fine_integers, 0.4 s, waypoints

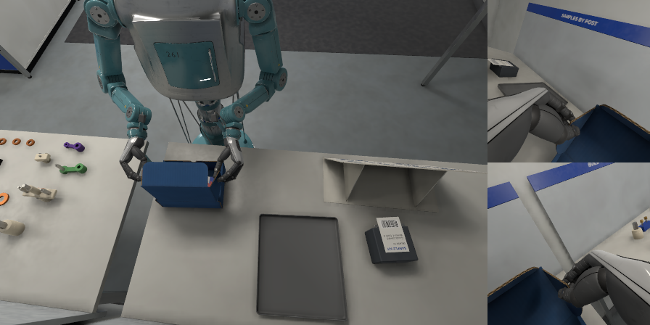R 503 -134 1017, 71 60 -36, 64 -77 -1, 3, tips 16 38 124, 21 57 126, 4 55 124. L 505 117 1017, 71 -61 -35, -64 -77 1, 2, tips 16 -38 124, 21 -56 126, 3 -54 124. Base. Camera 834 243 1791, -44 -5 -90, -2 100 -5
50301,-13433,101652,-21720,-7800,-14884,277,1600,3828,12418,2065,5695,12591,414,5515,12439,50456,11727,101662,21643,-7808,14905,211,1634,-3812,12444,2080,-5629,12589,341,-5417,12414,0,0,0

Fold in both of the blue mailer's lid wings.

50174,-16525,101644,-19317,-10636,-13255,1533,1593,3082,12418,2053,6492,12504,419,6383,12442,50483,14786,101745,19205,-10743,13255,1503,1528,-3082,12421,2074,-6423,12495,341,-6214,12523,-4,9,-3
